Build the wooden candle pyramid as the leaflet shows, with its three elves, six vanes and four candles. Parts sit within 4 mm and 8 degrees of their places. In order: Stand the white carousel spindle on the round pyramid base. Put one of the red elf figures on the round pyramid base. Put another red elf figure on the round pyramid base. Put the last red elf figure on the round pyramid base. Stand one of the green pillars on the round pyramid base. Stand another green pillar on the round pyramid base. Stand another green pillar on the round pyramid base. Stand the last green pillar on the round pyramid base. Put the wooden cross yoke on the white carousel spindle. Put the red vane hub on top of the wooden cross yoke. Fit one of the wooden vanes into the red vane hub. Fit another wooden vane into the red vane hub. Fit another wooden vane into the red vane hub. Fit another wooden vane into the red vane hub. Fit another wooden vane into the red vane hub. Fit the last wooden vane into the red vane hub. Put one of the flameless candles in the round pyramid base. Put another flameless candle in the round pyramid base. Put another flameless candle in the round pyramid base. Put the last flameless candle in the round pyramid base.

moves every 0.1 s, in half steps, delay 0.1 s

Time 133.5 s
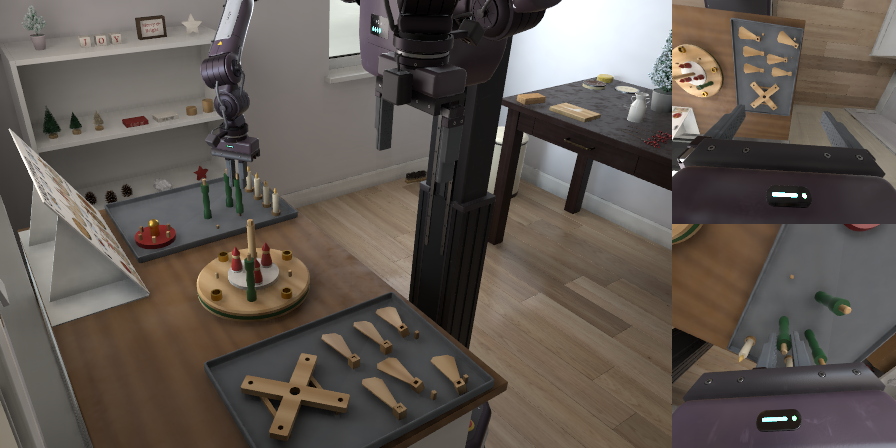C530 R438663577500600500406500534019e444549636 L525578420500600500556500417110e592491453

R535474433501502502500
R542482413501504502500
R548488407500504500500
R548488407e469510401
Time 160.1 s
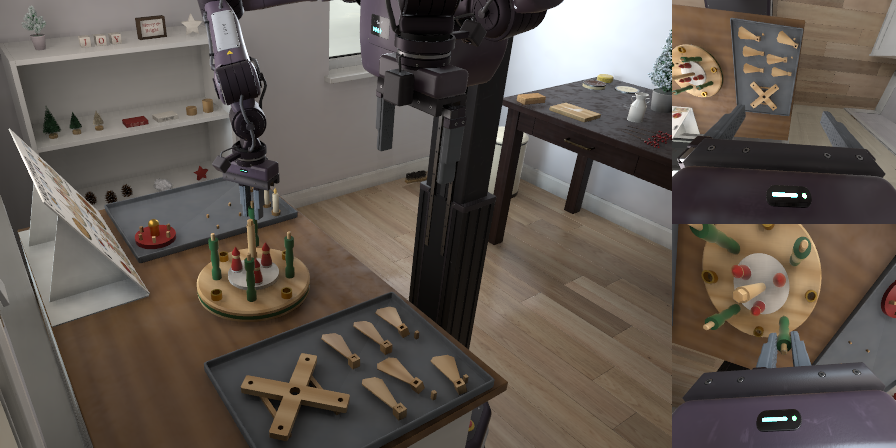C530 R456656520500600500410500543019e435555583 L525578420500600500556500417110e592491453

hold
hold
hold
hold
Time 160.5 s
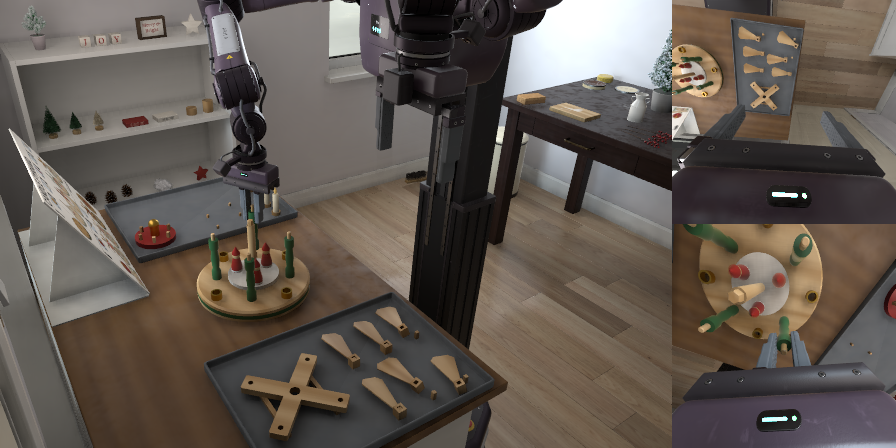C530 R456657520500600500410500543019e435555583 L525578420500600500556500417110e592491453

hold
R500500504
hold
hold
R501498504
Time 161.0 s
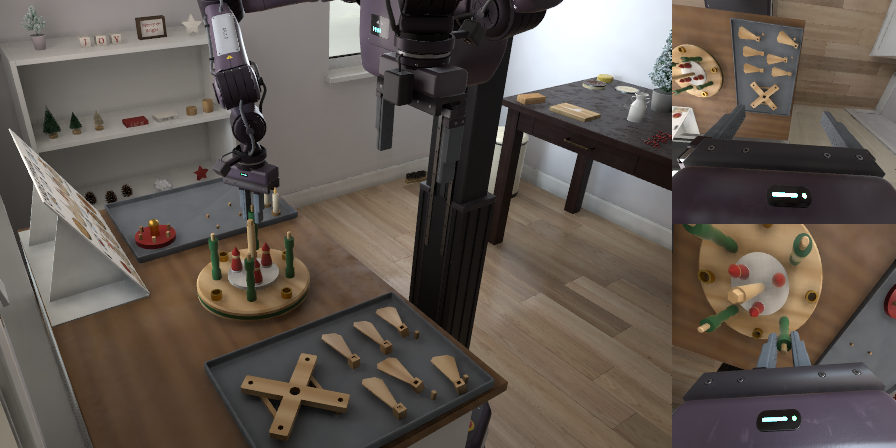C530 R456657520500600500410500543019e435555584 L525578420500600500556500417110e592491453

hold
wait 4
R501502502
R501506502
R501510504501500497500
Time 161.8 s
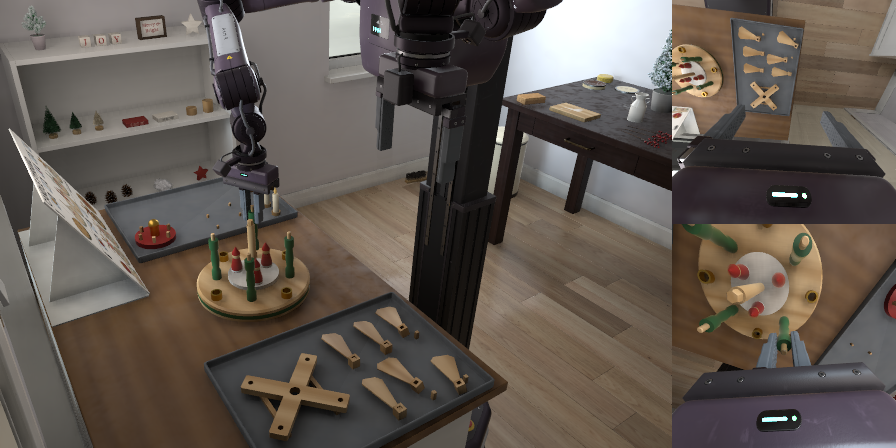C530 R456658520500600500410500543019e435556584 L525578420500600500556500417110e592491453

R501510504
R500508504500500500500
R500508504
R499510503
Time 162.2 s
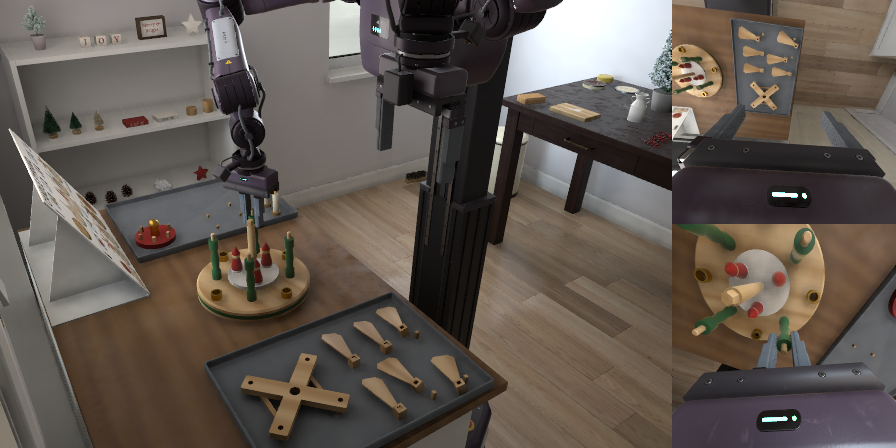C530 R456660521501600500410501543019e436557583 L525578420500600500556500417110e592491453

R501510502
R501508504
R501508504
R501508502
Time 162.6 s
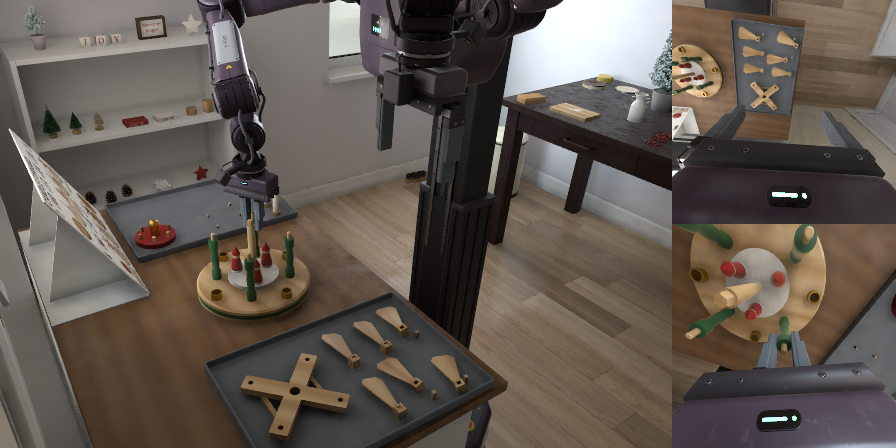C530 R456662521501600500410500543019e436558583 L525578420500600500556500417110e592491453

R501506502
hold
hold
R501502504500500500513
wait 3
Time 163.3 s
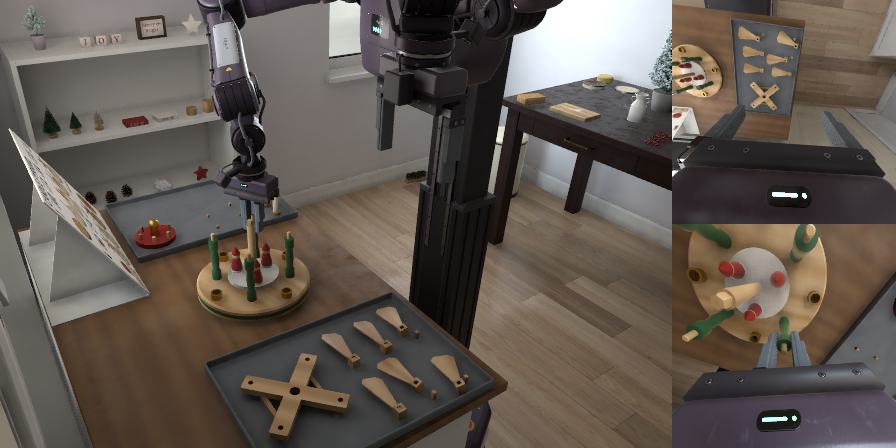C530 R456663521501600501410500543019e436559582 L525578420500600500556500417110e592491453

hold
R501500502
hold
hold
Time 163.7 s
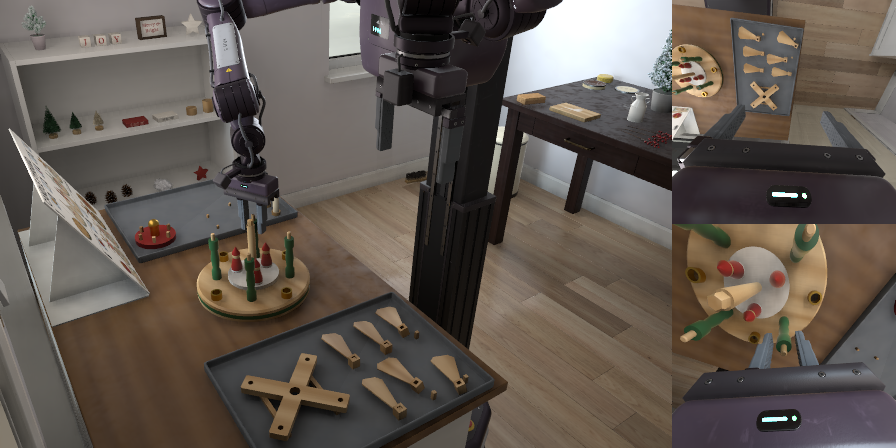C530 R456664521501600501410500543032e436559582 L525578420500600500556500417110e592491453

hold
hold
L504498499501498502500
L507498489500494504500
L511498479499490509500
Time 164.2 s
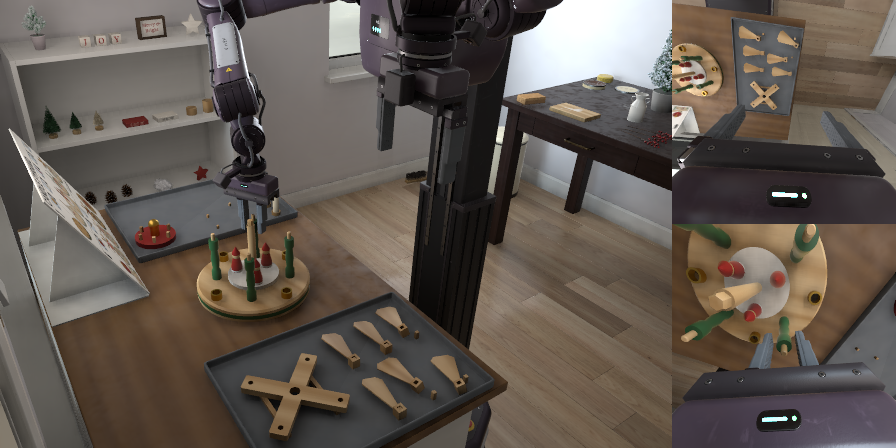C530 R456664521501600501410500543032e436559582 L525578419499600500558501419110e593492452

L518498468498488511500
L524500457499484515500
L528506451500478517500
L531516447503476518500e540552483
